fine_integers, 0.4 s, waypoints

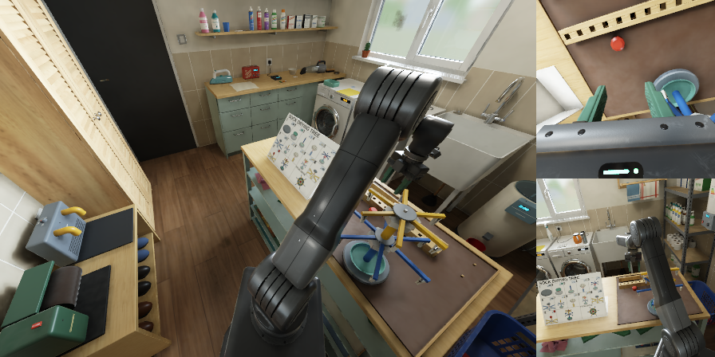R 474 -385 215, -7 15 -99, -90 -43 0, 54. Base. Camera -85 9 712, 73 10 -68, 13 -99 0
47358,-38477,21488,-25743,16288,2066,5402,0,0,0

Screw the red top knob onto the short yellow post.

49535,-39316,6766,-29515,10692,-31,5402,7,-4,4
